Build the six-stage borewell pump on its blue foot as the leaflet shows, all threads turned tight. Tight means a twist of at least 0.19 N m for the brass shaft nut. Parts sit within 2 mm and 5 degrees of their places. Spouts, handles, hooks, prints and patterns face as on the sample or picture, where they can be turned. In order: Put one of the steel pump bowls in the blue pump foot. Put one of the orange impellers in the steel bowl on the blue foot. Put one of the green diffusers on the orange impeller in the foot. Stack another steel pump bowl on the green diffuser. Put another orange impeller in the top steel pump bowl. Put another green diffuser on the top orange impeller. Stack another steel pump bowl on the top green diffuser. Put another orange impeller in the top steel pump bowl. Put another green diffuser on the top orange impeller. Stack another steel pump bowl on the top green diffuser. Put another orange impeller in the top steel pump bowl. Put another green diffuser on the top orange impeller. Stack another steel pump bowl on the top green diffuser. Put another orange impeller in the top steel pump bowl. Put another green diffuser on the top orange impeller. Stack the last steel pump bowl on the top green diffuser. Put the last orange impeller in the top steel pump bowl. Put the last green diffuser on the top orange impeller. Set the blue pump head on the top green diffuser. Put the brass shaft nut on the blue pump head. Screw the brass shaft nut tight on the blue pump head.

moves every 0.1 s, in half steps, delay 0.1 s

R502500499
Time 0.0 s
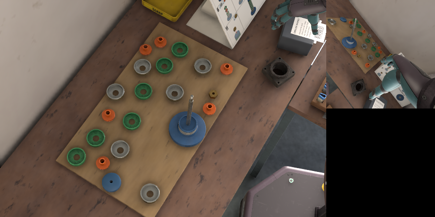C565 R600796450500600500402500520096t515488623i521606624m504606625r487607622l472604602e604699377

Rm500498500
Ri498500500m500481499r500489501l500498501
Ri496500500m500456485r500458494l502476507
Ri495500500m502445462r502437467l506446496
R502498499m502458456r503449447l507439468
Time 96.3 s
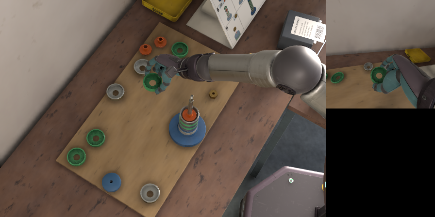C565 R500830424456587477453499588035t515512625i515581625m506545563r490542556l478541551e574721373

R551388443e599406468
R556392439e606412471
R567400442
R580414443
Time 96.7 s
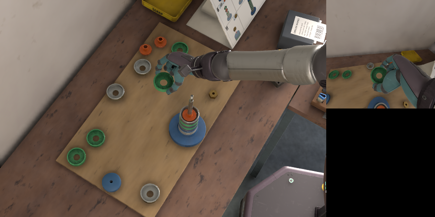C565 R508811414456587477453500588035t515512625i515581625m506545563r490543556l478542551e590704367

R586438446
R584468449
R571494458
R550508470
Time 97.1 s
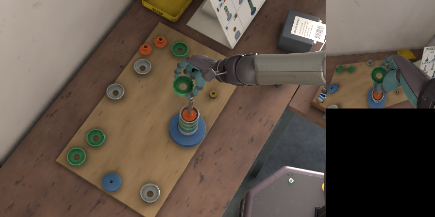C565 R522802406456587477453500588035t515512625i515581625m506545563r490543556l478542551e607694360

R528508481
R515506490
Rt502512499i500488499
R504500499
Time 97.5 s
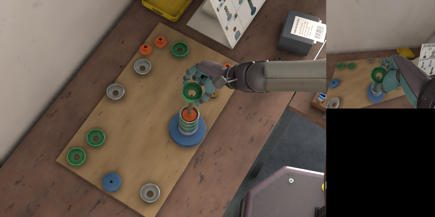C565 R526803402456587477453500588035t515512625i515581625m506545563r490543556l478542551e609693355

hold
hold
R503516501
R503538501
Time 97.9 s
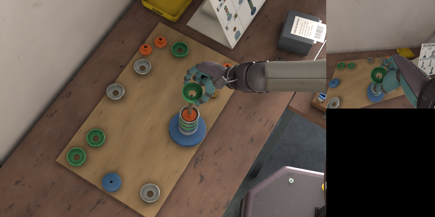C565 R527803402456587477453500588036t517512625i514581625m506545563r490543556l478542551e609693355

R502568499
R500588500
R503602501
R504604502e387576481
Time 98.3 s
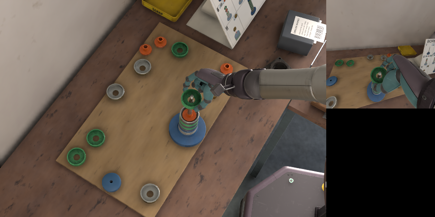C565 R526815402457587476453500588036t517512625i514581625m506545563r490543556l478542551e599698353

R504596502t499513498e399578485
R503584501e416572488
R503562501e439556495
R503542501e459540496
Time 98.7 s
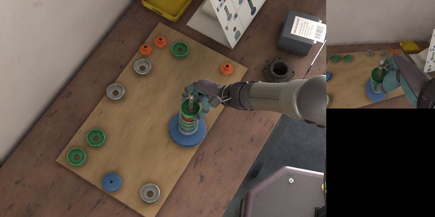C565 R526831402456587477453500588035t515513624i514581625m506545563r490543556l478542551e582710351

R503528501
R503522501
R503516501
R503512501
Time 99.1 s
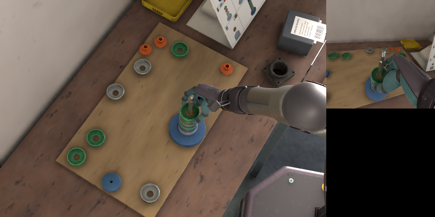C565 R526836402456587477453500588035t515513624i514581625m506545563r490543556l478542551e576716350

R503508501
hold
hold
hold
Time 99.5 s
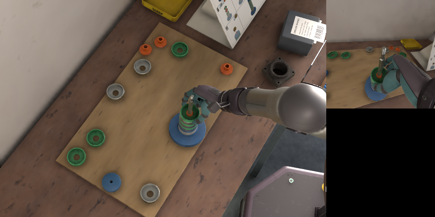C565 R527837402456587477453500588035t515513624i514581625m506545563r490543556l478542551e574717350

R500498500
R499496498
R499498498
R500500500
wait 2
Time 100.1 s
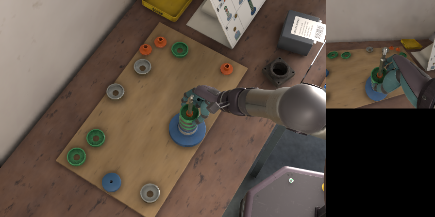C565 R526837402456587477453500588035t515513624i514581625m506545563r490543556l478542551e574717350

Rt500509499i501491499
R503502501t500503500i500497500
R503500501t500499500i500501500
R504498502t500497500i500503500
R513494508t500495500i500505500
R525488517t500490500i500510500m500499505r500498504l500499502
R540480538498498501500t500492500i500508500m500498507r500499504l501498505
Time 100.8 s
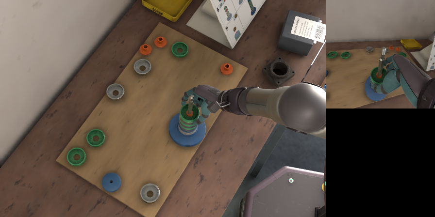C565 R527837402456587477453500588042t515508624i514585625m506545563r490543556l478541551e574717350

R548474562t500495500i501504500m500498508r500498507l500499504
R536478587500496500500t500499500m500500506r500500504e516488576
R508486603501494502500m500501504r500500503l500500502e505504580
R473504609500494500500r500500502e489526581
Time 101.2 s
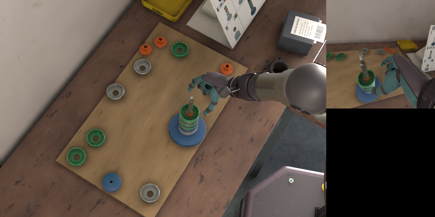C565 R533833413456587476452500588050t515502624i515591625m506543572r490541563l478540556e578714359

R444518608500496500500r500500502
R423530601m500500501r500500502l500500502
R413536593500498500500r500500502
R406540586r500499501
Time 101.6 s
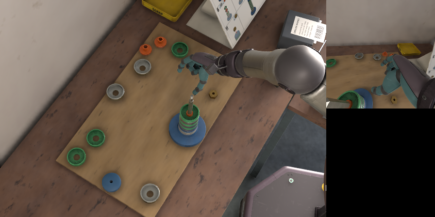C565 R524837431457587474449500586051t515502624i515591625m506544574r490541565l478540558e575719373

R404540583r500499501l501500501e471576562
R402542581501500502500
R401546579l501499501
R404550575
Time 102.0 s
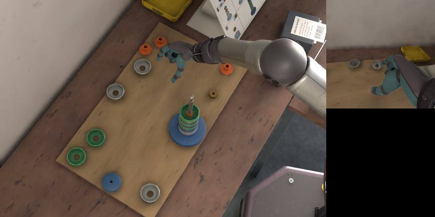C565 R507844445458587474448501586051t515502624i515591625m506543574r490540566l479540559e571731384

R409554572
R426560558501500502500
R444562542
R467554522
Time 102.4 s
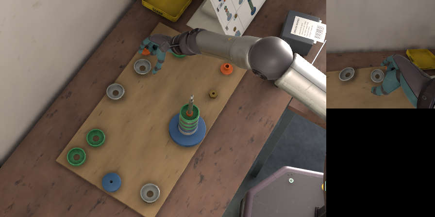C565 R493854457458587474448501585051t515502624i515591625m506543574r490540566l479539560e568747395

R482540509
R494522502
R500510500
hold
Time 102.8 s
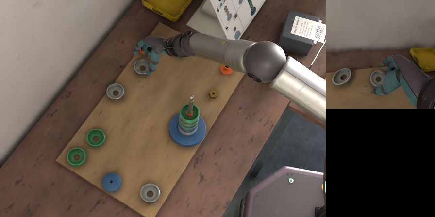C565 R489860459457586474448500586051t515502624i515591625m506543574r490540566l479539560e567757399

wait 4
R501498497
hold
R502498496
hold
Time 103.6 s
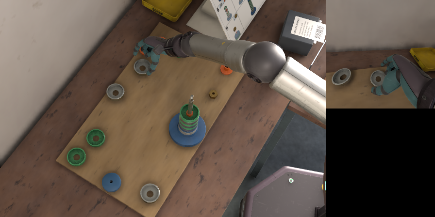C565 R489861459457586474448500586051t515502624i515591625m506543574r490540566l479539560e567757399

hold
hold
R502514499t500506500i500495500
R503528498
R503536498i500495500
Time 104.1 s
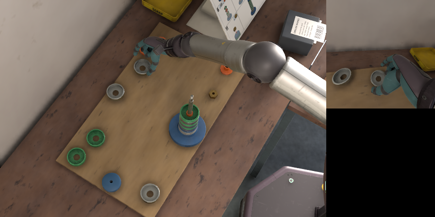C565 R489861458457586474448500586049t515503624i515590625m506543574r490540566l479539560e567757399

R503532498t500505500i500495500
R502522499t500505500i500495500
R503514498i500495500
R502504499t500504500i500495500
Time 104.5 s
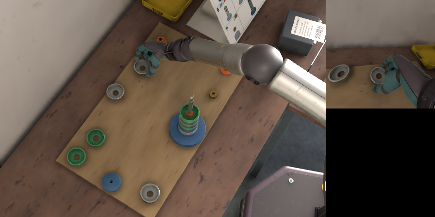C565 R490867458457587474448500586039t515510624i515584625m506543574r490540566l479539560e567762400

Rt500501500i500498500
Rt500506500i500494500m500500499r500500498l500500499
Rt500510499i500490499m500500497r500500497l500500497
Rt500511499i500489499l501500497
Rt500513499i501488499m500500497r500500497
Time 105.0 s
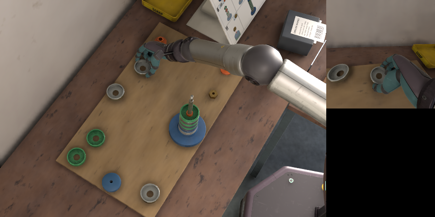C565 R489868458457586474448500586036t515512624i515581625m506544573r490540565l479539558e567762400

Ri501488499m500500497r500500497l501501497
Rm500500497
Rm500500497r500500497l500500498
Rm500500497r500500497l500500498
R502492499e494500492
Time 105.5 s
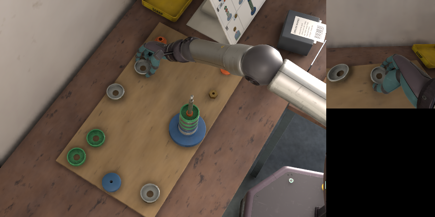C565 R489868458457586474448500586035t515512624i515581625m506544568r490540561l479540554e567762400

R502478499m500500497r500501498l500501498e496488491
R504452495
R508420487
R517396475m500501498r499501499l500501499
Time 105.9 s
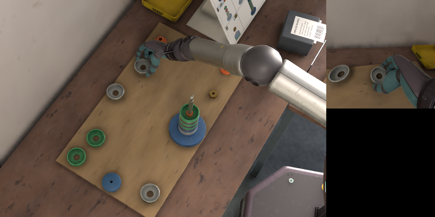C565 R490865458457586474448500586035t515512624i515581625m506544565r491540558l479540552e566760399

R526384459
R536384445
R541388435r500501499l500501499
R546392429e533386438
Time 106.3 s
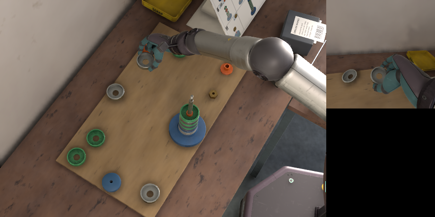C565 R493847453457586474449500586036t515512624i515581625m506545563r490541557l478541551e569742393

R549394425e540390433
R550394424
R549396422
R551398421
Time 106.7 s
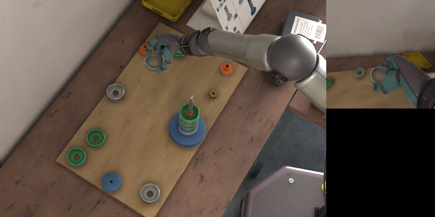C565 R500829441457586474449500586036t515512624i515581625m506545563r490542556l478542551e575723382

R553402420
R556406418
R557412412
R564424408
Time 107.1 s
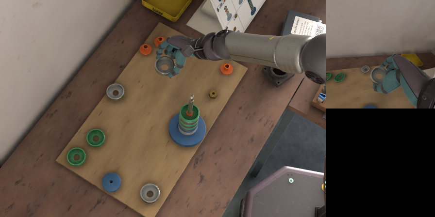C565 R509812428457586474449500586036t515512624i515581625m506545563r490542556l478542551e588707372

R568440403
R569462404
R563484413
R549500429
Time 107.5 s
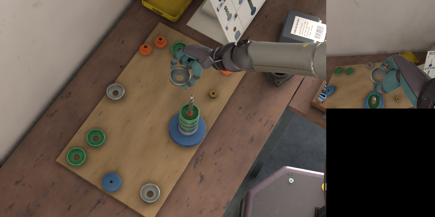C565 R519801412457586474449500586036t515512624i515581625m506545563r490542556l478542551e604695362

R535510451
R522510471
hold
hold
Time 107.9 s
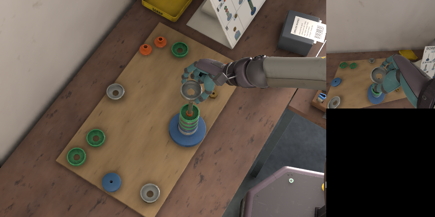C565 R526802402457586474448500586036t515512624i515581625m506545563r490542556l478542551e609693355

hold
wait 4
R504498502
hold
hold
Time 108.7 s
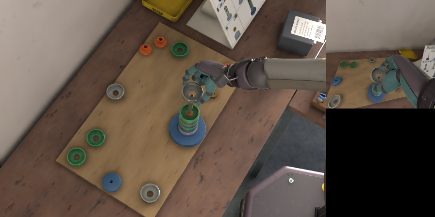C565 R526802402457586474448500586036t515512624i515581625m506545563r490542556l478542551e609693355

hold
R503516501
R502536499e452520481
R502564499e419538472
R502584499e398554469
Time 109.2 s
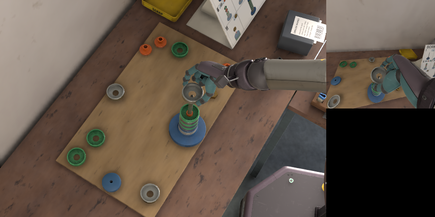C565 R526805402457586474448500586036t515512624i515581625m506545563r490542556l478542551e606694354

R503596501e388568471
R503600501e390578474
R504592502e403578480
R503580501
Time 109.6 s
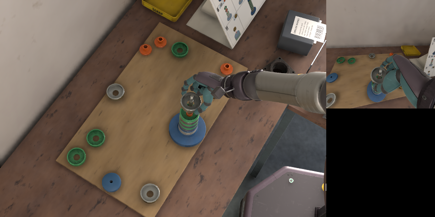C565 R526820402457586474448500586036t515512624i515581625m506545563r490542556l478542551e588704349

R503558501
R503540501
R503524501
R504516502
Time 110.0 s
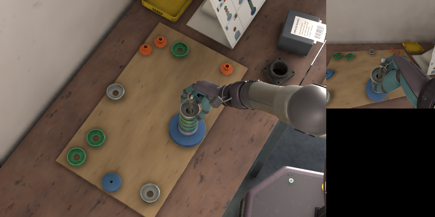C565 R526831402457586474448500585036t515512624i515581625m506545563r490542556l478542551e577714348

R501508502
hold
hold
hold
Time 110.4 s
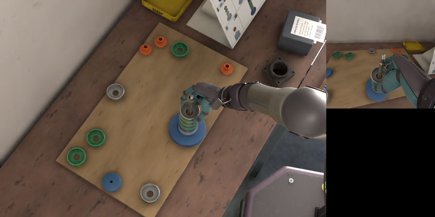C565 R526834402457586474448500586036t515512624i515581625m506545563r490542556l478542551e576716348

R503502501t501506500i501494500
Rt499500500i500499500
Rt500498500i500502500
R504498502t500496500i500504500
R514492507t500490500i500510500m500499503r500499502l500499501
R530484516t500491500m500500506l501497503
